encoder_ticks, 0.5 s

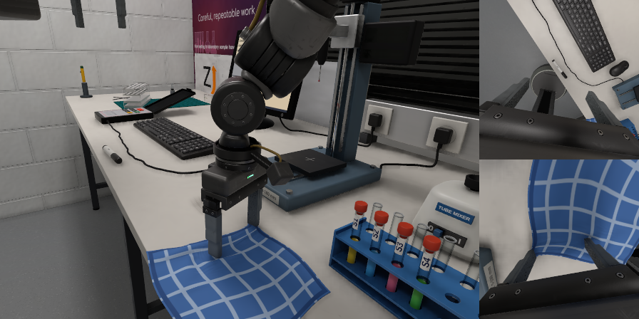R joints -38 90 -35 128 -20 -37 35, 124 -475 13, 0 0 -100, -92 39 0, 95. L joints 133 -11 -126 99 -39 36 -157, 455 -38 346, 0 0 -100, 0 -100 0, 110. Torso joints 783. Camera -274 -563 295, 92 19 -35, 22 -98 2
1610,3070,1646,3505,1817,1631,2450,95,3567,1922,610,3175,1610,2454,258,110,783

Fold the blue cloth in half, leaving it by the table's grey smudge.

1717,3003,1712,3487,1600,1643,2531,95,3566,1921,610,3173,1610,2455,258,110,783
